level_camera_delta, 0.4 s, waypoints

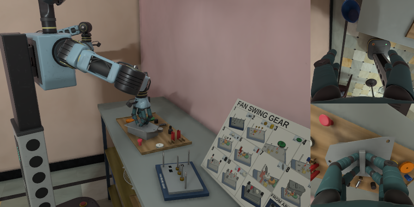R -72 484 1178, 0 100 0, -71 0 70, 11, tips 19 -13 131, 19 14 131, -19 14 132, -19 -13 132. L -430 258 1629, 0 100 0, 57 0 -82, 112, tips 19 66 131, 19 -66 131, -19 -66 131, -19 66 131. Base. Camera 555, 0 31 95, 100 1 0

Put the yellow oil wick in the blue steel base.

R507494495500500500489t500516492i500475488m500474486r500523487 L500500500 B500500500
